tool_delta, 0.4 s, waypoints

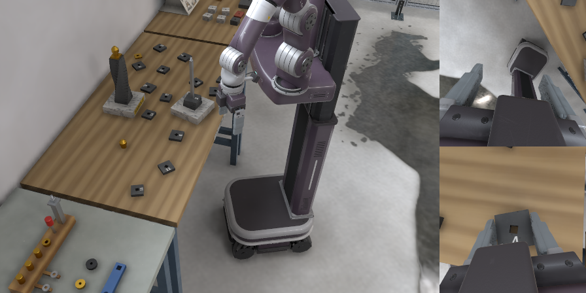R 69 1177 1853, -67 75 0, -1 -1 100, 56. L 50 901 1023, -1 100 0, -43 0 90, 94. Base. Camera 1224, 1 71 71, 100 -2 0

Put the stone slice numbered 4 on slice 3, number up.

R577417474532501466491 L501499500500500500500 B500500500
